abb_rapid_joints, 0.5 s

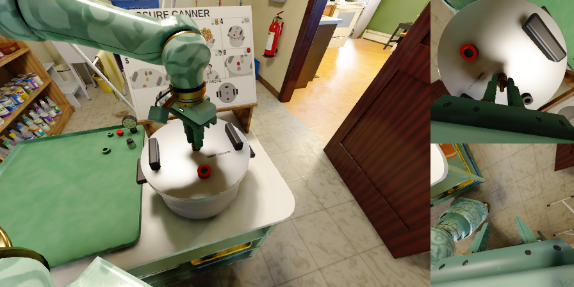R joints 124 84 -95 129 -123 128 -26, 369 -369 196, 0 0 -100, 43 -90 0, 54. L joints 140 41 -121 119 -92 88 -162, 440 179 185, 0 0 -100, 39 92 0, 20. Torso joints 240. Base. Head 21 46. Camera 185 28 475, 65 24 -72, 35 -94 0
T_ROB_R: MoveAbsJ [124.5,84.5,-94.7,128.8,-122.8,127.6,-25.6], vmax, fine, tool0;
T_ROB_R: g_MoveTo 53.8;
T_ROB_L: MoveAbsJ [140.1,40.9,-120.8,118.6,-92.5,88.0,-161.8], vmax, fine, tool0;
T_ROB_L: g_MoveTo 20.4;
Set_torso [239.9];
Set_base [0.0,0.0,0.0];
Set_head [20.5,45.8];

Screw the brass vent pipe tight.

T_ROB_R: MoveAbsJ [124.5,84.4,-94.6,128.8,-122.8,127.6,-25.6], vmax, fine, tool0;
T_ROB_L: MoveAbsJ [140.2,41.0,-120.9,118.4,-92.4,88.0,-164.4], vmax, fine, tool0;
T_ROB_L: g_MoveTo 38.4;
Set_base [0.0,-0.1,0.0];
